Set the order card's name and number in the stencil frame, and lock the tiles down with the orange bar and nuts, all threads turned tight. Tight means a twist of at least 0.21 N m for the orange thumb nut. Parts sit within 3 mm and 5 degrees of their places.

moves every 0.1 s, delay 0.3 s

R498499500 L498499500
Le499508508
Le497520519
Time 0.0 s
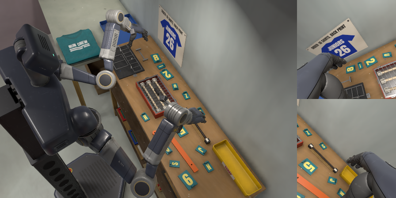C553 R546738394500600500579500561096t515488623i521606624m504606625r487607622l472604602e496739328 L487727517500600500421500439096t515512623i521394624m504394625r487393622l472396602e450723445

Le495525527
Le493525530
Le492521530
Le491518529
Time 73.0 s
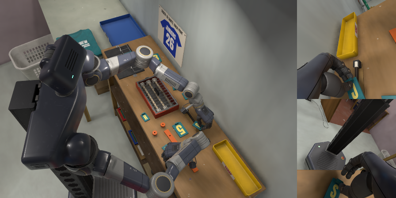C553 R531800377500600500401500511017t515531624i523563625m506563626r490540566l479539559e511732322 L575791422500600500422500563002t515462624i523444626m507444625r490460557l479460552e494723485

hold
L499499499
hold
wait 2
R498507500
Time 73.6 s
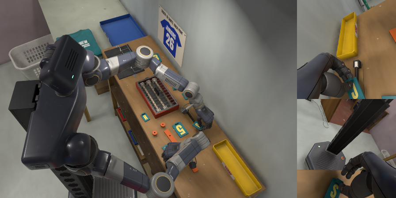C553 R531800377500600500401500511017t515531624i523563625m506563626r490540566l479539559e511732321 L575791422500600500422500563002t515462624i523444626m507444625r490457556l478458551e494723485

R498513499499501500500t500503500i500497500m500495499
R498513499m500494499
R499510499t500503501i500496501
R499506500t500503500i500496500m500496500
Rt500504500i500495500m500496500
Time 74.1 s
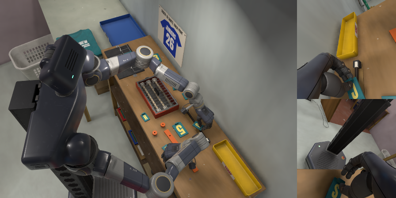C553 R530804376500600499401500511013t515532624i523561625m506560625r490540566l479539559e510734322 L575791422500600500422500563002t515462624i523444626m507444625r490457556l478458551e494723485

Rt500505500i500494500m500496501
Ri500495500m500501500
R499498500t500501499m500499499 L498499501500499500500
R499487500t500506498i499497499m500496498 L493498508500494500500
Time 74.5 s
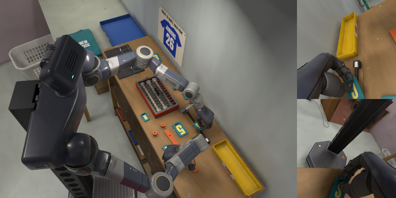C553 R530806377500600499401500511006t515535624i523557625m506556625r490540566l479539559e510735323 L575791422500600500422500563002t515462624i523444626m507444625r490457556l478458551e494723485

R499473503500502500500t501511496i499496498m500493497r500500497l500500497e503487496 L487496516500488500500
R497465518500513500500t501515495i499495497m499493497e503486497 L480494525500481500500
R494465534500525500500r500500497e502491499 L475493531500476500500
R493473546500530500500i499494498r500500497l501501498e502497505 L475492533500474500500
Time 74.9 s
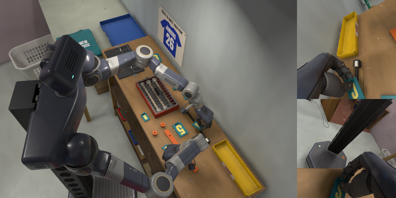C553 R530804377500600499401500511004t515535625i524554626m506555625r490540566l479539559e510734322 L574791423500600500420500560002t515462624i523444626m507444625r490457556l478458551e493722486

R494483551500531500500l501501498e502501509 L476494532500474500500
R495489543501525500500r500500497l501501498e502502509 L481495525500479500500
R496493530501518500500r500501497l500500498e502500507 L487496517500486500500
R498496515501510500500e501501504 L493497508500493500500
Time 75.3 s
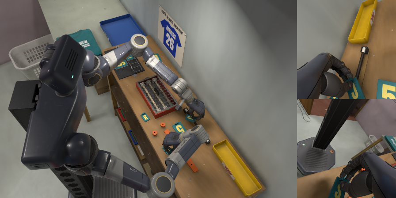C553 R529790390500600499409500541002t515537624i524554625m506554625r490540562l479540556e511730322 L565788436500600500405500531002t515462624i523444626m507444625r490457556l478458551e486712497

Rr500501497l500500498
R499500499
R499500499
Rt502513496i498493497r500501499l500501499
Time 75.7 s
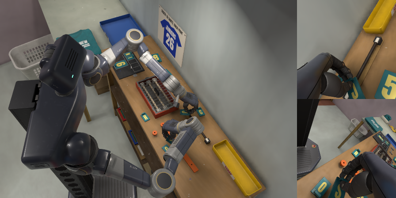C553 R528787404499600499424500565002t515537624i524554626m506554625r490541559l479540553e512730324 L559787444501600500400501509002t515462624i523444626m507444625r490457556l478458551e481710502

hold
R499500499
hold
hold
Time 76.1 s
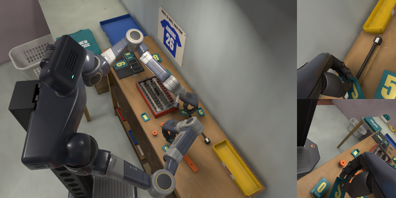C553 R528787404499600500424500565002t515537624i524554626m506554625r490542557l478541552e512731324 L559787444501600500400501509002t515462624i523444626m507444625r490457556l478458551e481709502

hold
hold
B498506500
B495515500
B491526500
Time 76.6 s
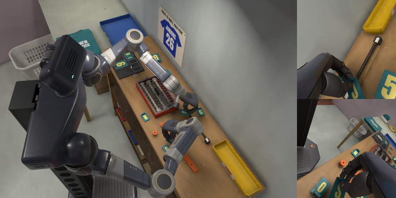C553 R528787404499600500424500565002t515536624i523554625m506554625r490542556l478542551e512731324 L559787444500600500400501509002t515462624i523444626m507444625r490457556l478458551e481709502

R497499504499500499500 B487536500
B484545500
B482552500
B481556501
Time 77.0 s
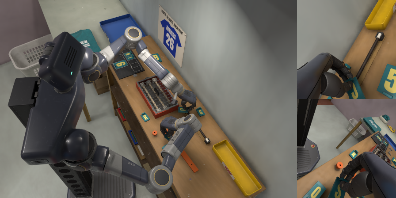C553 R525787410499600500424499565002t515536624i523554625m506554625r490542556l478542551e509731330 L556787450500600500400500509002t515462624i523444626m507444625r490457556l478458551e479709507

B479559501
B479560500
B479560500
B480557501
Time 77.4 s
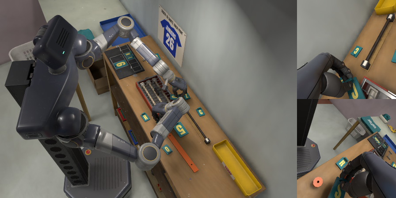C553 R514787434500600499424500565002t515536624i523554625m506554625r490542556l478542551e499731351 L545787474501600500400501508002t515462624i523444626m507444625r490457556l478458551e469709529

B482552501
B484546500
B487538500
B490528500
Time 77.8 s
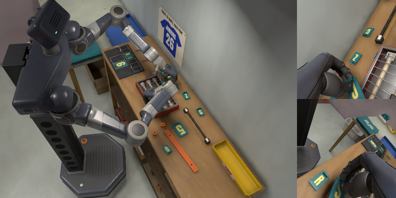C553 R502787460500600499424500565002t515536624i523554625m506554625r490542556l478542551e488731377 L533787500501600500400501508002t515462624i523444626m507444625r490457556l478458551e457709554

B494518500
B497508500
hold
hold
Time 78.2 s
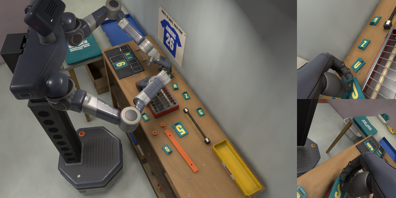C553 R495787474500600499424501565002t515536624i523554625m506554625r490542556l478542551e480731393 L526787515501600499400501508002t515462624i523444626m507444625r490457556l478458551e450710570

hold
L498499501500499500500
hold
L498499501500500500500
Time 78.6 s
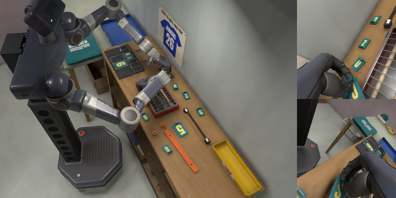C553 R495787474500600500424500565002t515536624i523554625m506554625r490542556l478542551e479731395 L526787514500600500400500508002t515462624i523444626m507444625r490457556l478458551e449710572

hold
hold
R498499511501511500500 L491500510501498500500
R496499524502522500500 L481501524501496499500
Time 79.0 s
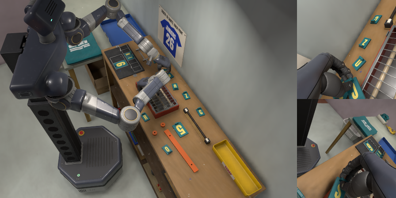C553 R495787475500600499424500565002t515536624i523554625m506554625r490542556l478542551e479731395 L526787515500600500400500508002t515462624i523444626m507444625r490457556l478458551e448709572

R495499531502528499500e498503496 L471501538501493499500e469498523
R495499533501531499500e500499498 L464502546501492499500e460496526
R495499534502532499500e501497502 L461503550502491499500e453496524
R495500534502532498500 L460504551502491499500e452497521
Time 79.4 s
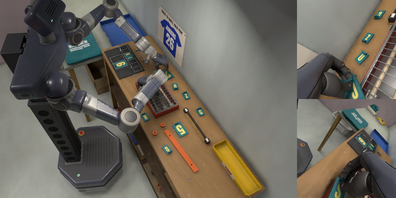C553 R494787482500600501440499580002t515536624i523554625m506554625r490542556l478542551e479732395 L521787522501600501400501503002t515462624i523444626m507444625r490457556l478458551e444710576

R496499534501532498500t501514496m500494498r500501499 L461503550502491499500e449496518
R496499534501532498500e506492519 L461503551502491499500e449496513
R494499535502532497500e502509525 L461503551502491500500e449494509
R494499535502532497500e499517531 L461503551502491500500e450493504
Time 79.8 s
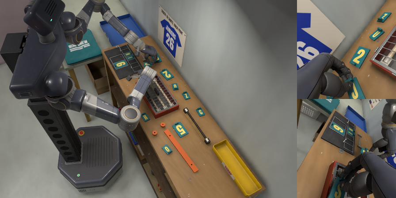C553 R493787497502600502484499599002t515536624i523554625m506554625r490542556l478542551e479730395 L504789545503600504401503490002t515462624i523444626m507444625r490457556l478458551e424708587

R496499534501532497500 L461502550502491500500e453492500
R496499534501532497500 L462503550502491500500e456491497
R496499534501533497500 L462503551503491500500e459491494
R497499534500533497500 L462503551503491499500e462491492
